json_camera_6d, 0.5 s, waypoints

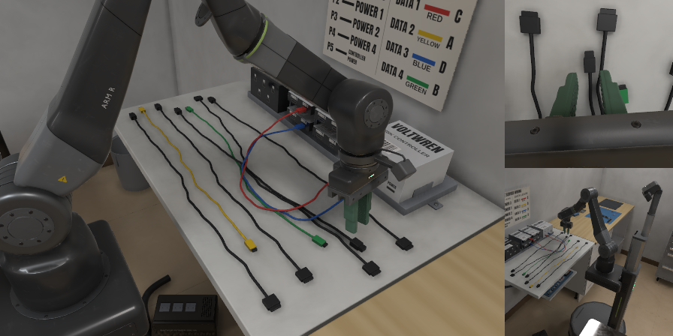R 193 99 742, 10 87 48, -75 38 -54, 25. Base. Camera 575, 1 -80 -59
{"arm": {"position": [0.193, 0.099, 0.742], "rotation": [0.652, 0.312, -0.691, -0.752, 0.381, -0.538], "gripper": 0.025}, "base": [0.000, 0.000, 0.000]}

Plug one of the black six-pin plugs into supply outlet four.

{"arm": {"position": [0.194, 0.106, 0.742], "rotation": [0.610, 0.321, -0.724, -0.786, 0.360, -0.503], "gripper": 0.025}, "base": [0.000, 0.000, 0.000]}
